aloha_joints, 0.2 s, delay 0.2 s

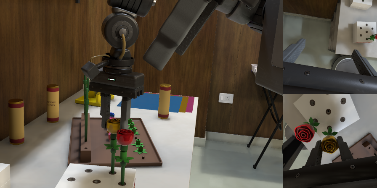R joints 110 8 -117 99 -64 15 -55, 512 -80 189, 1 -1 -100, 82 -57 1, 35. L joints -30 128 49 122 -56 15 134, 509 312 409, 45 -22 -87, -45 -89 0, 110. Torso joints 783. Base. Camera 617 683 451, -20 -95 -24, -98 19 6
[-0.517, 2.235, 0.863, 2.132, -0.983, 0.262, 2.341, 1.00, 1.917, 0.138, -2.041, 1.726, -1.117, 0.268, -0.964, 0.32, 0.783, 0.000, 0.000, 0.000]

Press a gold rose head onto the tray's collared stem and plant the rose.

[-0.517, 2.234, 0.863, 2.133, -0.984, 0.262, 2.341, 1.00, 1.902, 0.134, -2.046, 1.722, -1.113, 0.255, -0.965, 0.42, 0.783, 0.000, 0.000, 0.000]
